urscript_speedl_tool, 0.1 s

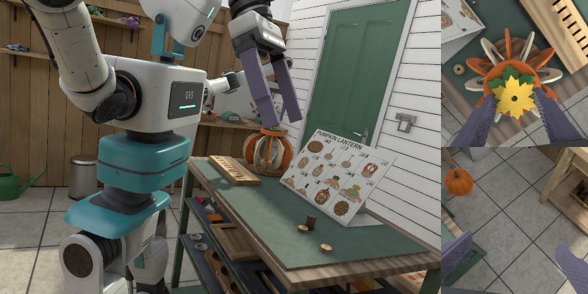R 118 58 522, 44 87 -25, -49 0 -87, 128. L 295 177 1509, 1 100 1, -99 1 12, 60. Base. Camera 459, 4 24 97, 99 -16 0

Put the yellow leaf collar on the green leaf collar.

speedl(in_tool([0.000, 0.000, 0.000, 0.00, 0.00, 0.00]), a=5) # right
rq_move(0) # right
speedl(in_tool([0.000, 0.004, 0.036, 0.00, 0.00, 0.00]), a=5) # left
rq_move(156) # left
set_base([0.000, 0.000, 0.00])
